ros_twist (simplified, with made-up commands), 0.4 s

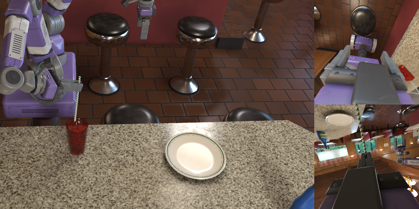R 147 -433 312, 88 32 -35, -34 94 -1, 5. L 429 -1 273, 0 0 -100, 0 -100 0, 94. Camera 126 -1437 1129, 22 73 -65, 98 -17 14

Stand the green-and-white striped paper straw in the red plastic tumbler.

right_twist: {linear: {x: 0.008, y: 0.005, z: -0.082}, angular: {x: -0.02, y: 0.06, z: 0.00}}
right_gripper: {position: 0.007}
left_twist: {linear: {x: 0.000, y: 0.000, z: 0.000}, angular: {x: 0.00, y: 0.00, z: 0.00}}
left_gripper: {position: 0.094}
